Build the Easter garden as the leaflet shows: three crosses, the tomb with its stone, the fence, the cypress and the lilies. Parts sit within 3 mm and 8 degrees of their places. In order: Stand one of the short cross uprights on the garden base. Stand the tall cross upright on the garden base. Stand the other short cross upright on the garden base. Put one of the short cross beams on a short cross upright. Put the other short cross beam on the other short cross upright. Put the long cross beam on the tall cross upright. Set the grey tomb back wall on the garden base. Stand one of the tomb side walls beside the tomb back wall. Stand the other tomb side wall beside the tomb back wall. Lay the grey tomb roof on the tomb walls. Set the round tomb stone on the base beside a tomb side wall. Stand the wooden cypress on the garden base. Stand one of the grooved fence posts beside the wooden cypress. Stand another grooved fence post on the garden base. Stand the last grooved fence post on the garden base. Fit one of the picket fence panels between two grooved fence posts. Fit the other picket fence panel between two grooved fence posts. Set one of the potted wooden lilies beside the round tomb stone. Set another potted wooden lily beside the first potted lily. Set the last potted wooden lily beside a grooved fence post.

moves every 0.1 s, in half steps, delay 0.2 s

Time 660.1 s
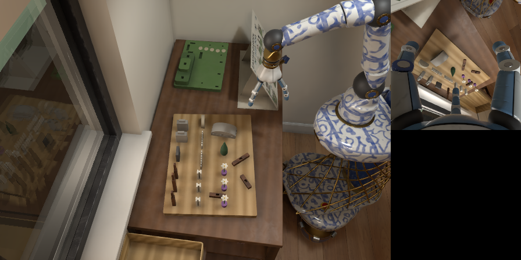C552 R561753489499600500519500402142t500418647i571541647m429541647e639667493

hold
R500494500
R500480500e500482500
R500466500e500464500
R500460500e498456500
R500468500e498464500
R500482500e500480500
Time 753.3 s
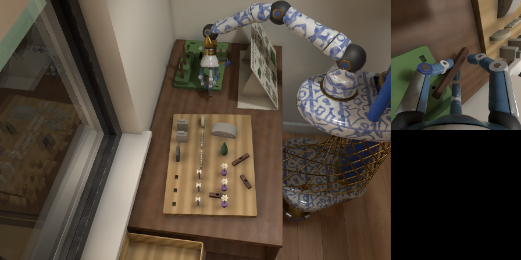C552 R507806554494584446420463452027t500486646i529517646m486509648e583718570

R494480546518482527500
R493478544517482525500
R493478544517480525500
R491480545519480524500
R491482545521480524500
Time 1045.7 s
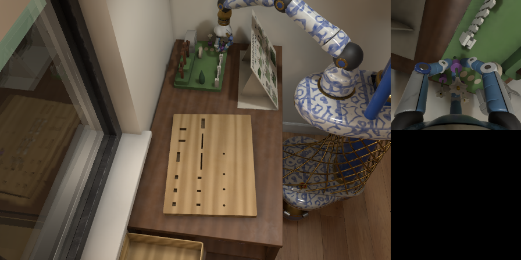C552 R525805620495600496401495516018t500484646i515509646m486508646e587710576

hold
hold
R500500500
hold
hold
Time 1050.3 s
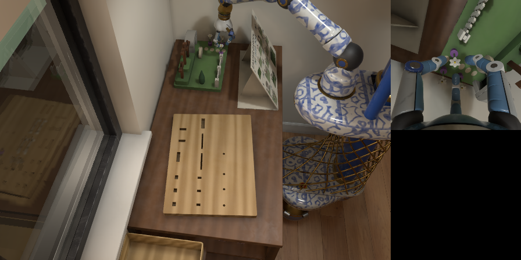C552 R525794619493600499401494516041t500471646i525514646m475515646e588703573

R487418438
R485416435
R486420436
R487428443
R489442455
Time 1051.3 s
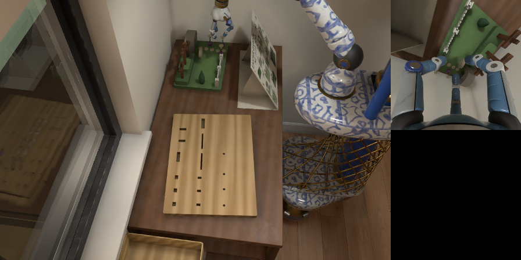C552 R520762595493600499401493516041t500471646i525514646m475515646e594683556

hold
hold
hold
hold
hold
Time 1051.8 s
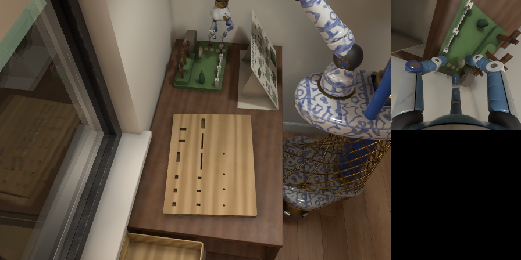C552 R519762594493600499401493516041t500471646i525514646m475515646e593683556

hold
hold
hold
hold
hold
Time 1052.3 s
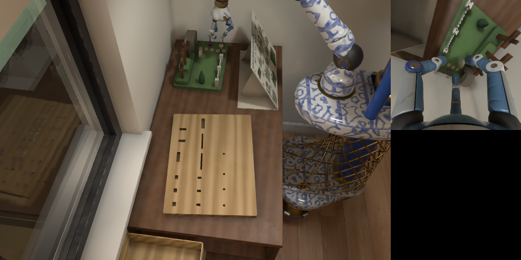C552 R520762594493600499401493516041t500471646i525514646m475515646e593683556

done
